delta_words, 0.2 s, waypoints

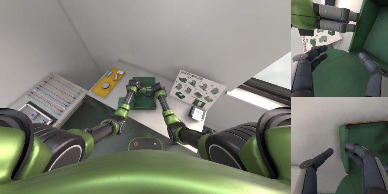R 126 867 417, -17 99 0, -98 -17 -2, 30, tips 0 -24 145, 12 23 147, -12 23 147. L 65 811 486, 85 51 15, -51 86 -6, 80, tips 0 59 144, 12 -38 147, -12 -38 147. Base. Head 0 62. Camera 964, 0 88 47, 100 0 0

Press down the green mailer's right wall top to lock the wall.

R down 16 away 1 cw 1 tipright 2 open 2t500500500i500501502m500502502 L left 70 down 4 near 2 tipnear 1 ccw 1 tipleft 1 close 18t500480501i500500500m500501500 B500500500
